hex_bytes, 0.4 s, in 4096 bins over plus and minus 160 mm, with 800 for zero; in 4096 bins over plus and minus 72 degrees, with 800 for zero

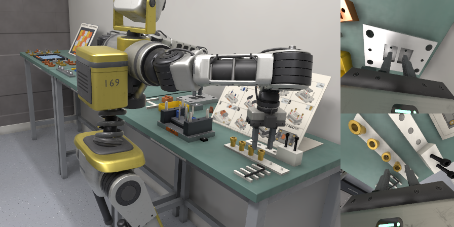R 316 428 994, 0 100 0, 100 0 10, 41. L 158 442 1673, 0 100 0, 82 0 58, 28. Base. Camera 488, 1 32 95, 100 -4 0

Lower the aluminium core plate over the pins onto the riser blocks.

800800800800800800A0D7FE7FA819800800800BF2800800800
